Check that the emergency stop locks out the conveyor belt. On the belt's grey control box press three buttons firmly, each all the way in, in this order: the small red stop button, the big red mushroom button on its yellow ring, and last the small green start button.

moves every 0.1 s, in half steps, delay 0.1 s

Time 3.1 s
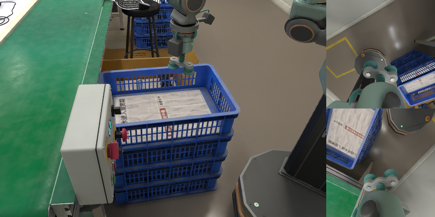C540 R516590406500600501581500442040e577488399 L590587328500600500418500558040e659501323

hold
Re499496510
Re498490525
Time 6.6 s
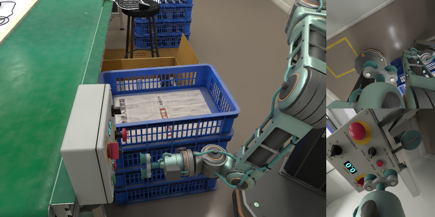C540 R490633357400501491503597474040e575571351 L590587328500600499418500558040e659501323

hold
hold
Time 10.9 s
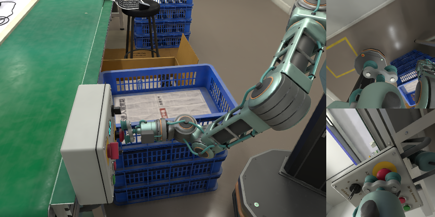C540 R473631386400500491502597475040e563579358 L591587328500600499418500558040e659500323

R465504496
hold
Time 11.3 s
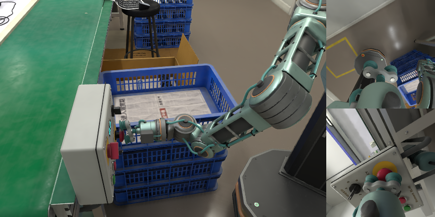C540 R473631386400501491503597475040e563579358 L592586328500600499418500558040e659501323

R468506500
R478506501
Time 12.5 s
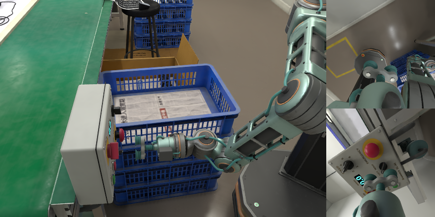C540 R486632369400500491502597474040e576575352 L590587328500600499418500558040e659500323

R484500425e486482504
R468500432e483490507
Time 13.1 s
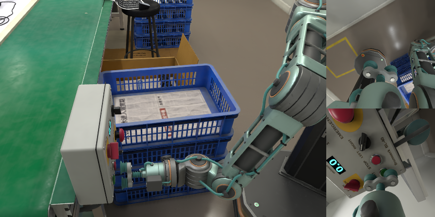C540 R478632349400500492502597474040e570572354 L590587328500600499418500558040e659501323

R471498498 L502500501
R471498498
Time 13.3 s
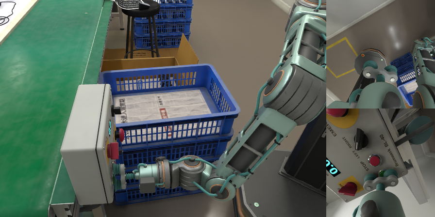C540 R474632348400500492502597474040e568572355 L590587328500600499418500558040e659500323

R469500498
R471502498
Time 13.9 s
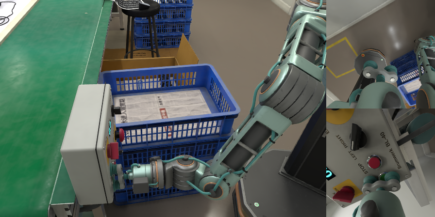C540 R471631347400500491503597475040e566573356 L592586328500600499418500558040e659500323

L494504500
R468500500
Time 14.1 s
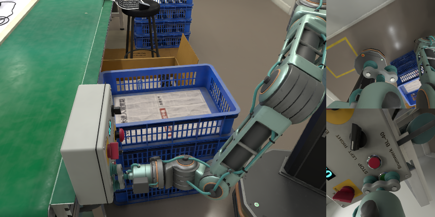C540 R471631347400500491503597475040e566573356 L591586328500600499418500558040e659500323

R477500500
R493500502
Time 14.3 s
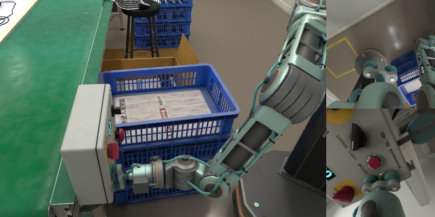C540 R471631347400500491503597475040e566573356 L591586328500600499418500558040e659500323

R520500503
R551502507 L496500499
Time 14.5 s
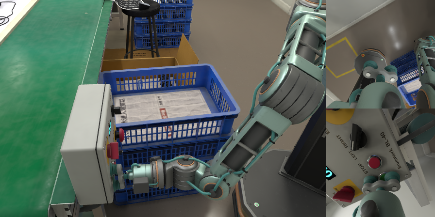C540 R471631347400500491502597474040e566573355 L591587328500600499418500558040e659500323

R576502507
R588498507
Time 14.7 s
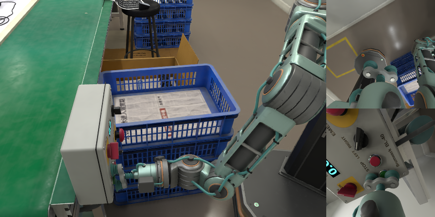C540 R476632348400500491503597474040e569571354 L590587328500600500418500558040e659500323

R588498507 L502500501
R580500506e537490485
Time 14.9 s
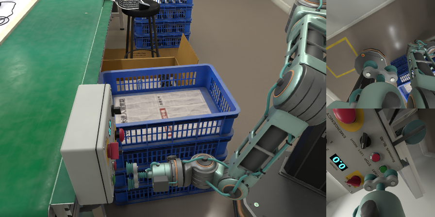C540 R485632349400500491503597474040e574570352 L590587328500600500418500558040e659500323

R561500506e517492493
R539500505e503494499
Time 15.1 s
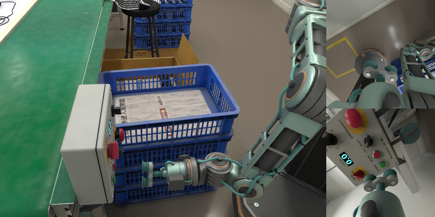C540 R494631349400500491503597474040e578569350 L590587328500600500418500558040e659501323

R518500502e500498500
hold
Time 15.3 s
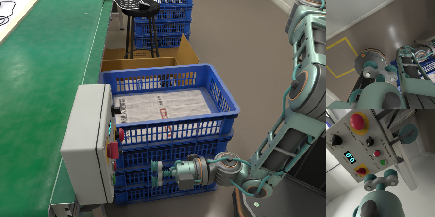C540 R498631350400500491503597474040e578568350 L590587328500600500418500558040e659501323

hold
L502500501
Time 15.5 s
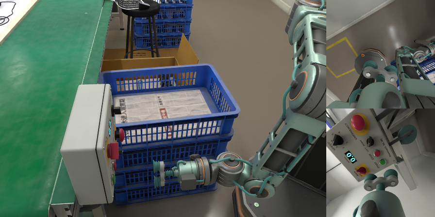C540 R499631350400500491503597474040e578568350 L590587328500600499418500558040e659500323

hold
hold
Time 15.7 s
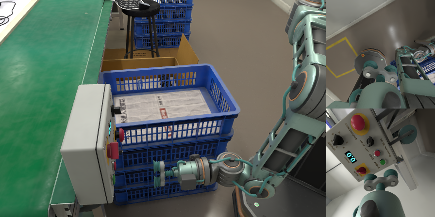C540 R499631350400500491502597474040e578568350 L590587328500600500418500558040e659501323

hold
hold
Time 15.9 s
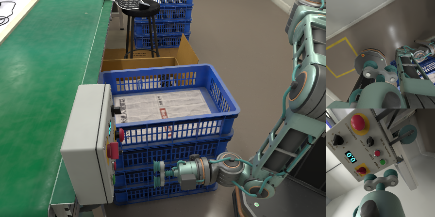C540 R499631350400500491502597474040e578568350 L590587328500600499418500558040e659500323

hold
hold
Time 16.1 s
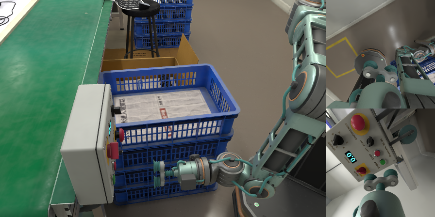C540 R499631350400500491502597474040e578568350 L590587328500600499418500558040e659500323

hold
hold
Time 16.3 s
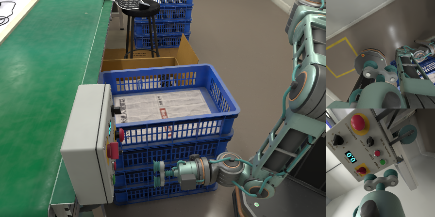C540 R499631350400500491502597474040e578568350 L590587328500600499418500558040e659500323

done
